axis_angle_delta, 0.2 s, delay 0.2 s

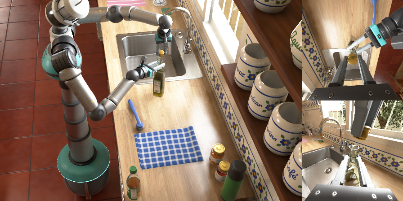R 519 3 241, 77 60 -22, 61 -79 -1, 27. L 517 -15 333, -1 18 -98, -100 -5 0, 31. Camera 174 -1537 1599, 13 68 -72, 99 -17 2

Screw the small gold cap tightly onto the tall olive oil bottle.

right position: 0.0 0.0 -0.2; rotation: 0.69 -0.72 0.01 0.2; gripper: 0.0
left position: 0.0 0.0 0.0; gripper: 0.0
